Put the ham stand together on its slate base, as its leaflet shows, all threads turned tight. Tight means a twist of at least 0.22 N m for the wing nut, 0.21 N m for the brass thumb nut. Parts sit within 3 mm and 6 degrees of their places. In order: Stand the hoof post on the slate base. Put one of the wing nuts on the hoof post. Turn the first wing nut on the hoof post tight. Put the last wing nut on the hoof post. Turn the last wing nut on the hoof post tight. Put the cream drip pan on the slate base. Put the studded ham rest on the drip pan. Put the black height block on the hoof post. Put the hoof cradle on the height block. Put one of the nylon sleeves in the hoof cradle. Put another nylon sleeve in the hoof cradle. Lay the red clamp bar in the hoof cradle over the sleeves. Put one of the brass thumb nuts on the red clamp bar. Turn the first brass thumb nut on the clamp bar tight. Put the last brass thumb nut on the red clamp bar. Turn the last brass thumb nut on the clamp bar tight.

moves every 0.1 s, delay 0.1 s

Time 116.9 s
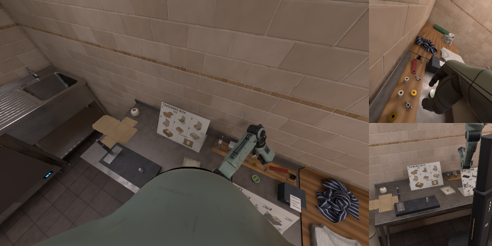C553 R627699325504599509573503432023t520526648i520586650m508552590r487549580e537653279 E506553

R540527475502504495500
R536531476502503495500
R530535481502502496500
R523534487
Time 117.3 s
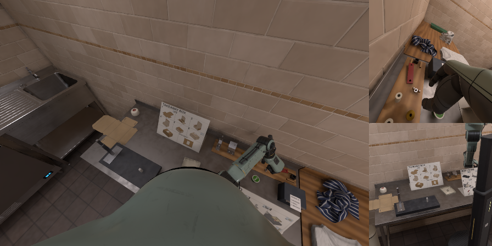C553 R643712315509599511570502429023t520526648i520586650m508552590r487549580e544651276 E506553

R513528494501501497500
R506519500
R501510501
hold
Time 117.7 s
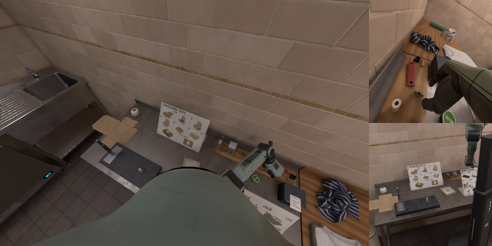C553 R648723313512599512569501428023t520526648i520586650m508552590r487549580e548649276 E506553

hold
R501503500500497500500t500503500i500498500
R502508500500494500500t500506500i500495500
R503513500500494499500
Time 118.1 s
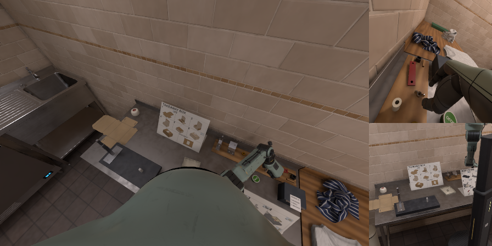C553 R649724313511599512572500430022t520528649i520585650m508552590r487549580e549649276 E506553

R503516501500495499500t500504500i500495500
R502517501500497500500t500503500i501495500
R502516502t500503500i501495500
R502509501t500504500i501495500
